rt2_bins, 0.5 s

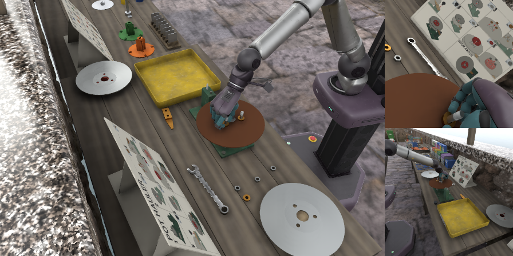R 633 154 885, 2 0 -100, 82 58 2, 10, tips 17 28 106, 18 62 107, 6 43 74, -10 40 66, -21 39 60. Base. Camera 916 858 1674, -16 -66 -73, -98 22 1

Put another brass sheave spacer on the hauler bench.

0 128 128 128 128 128 128 255 128 132 126 129 124 125 128 128 126 128 128 126 128 128 127 128 128 128
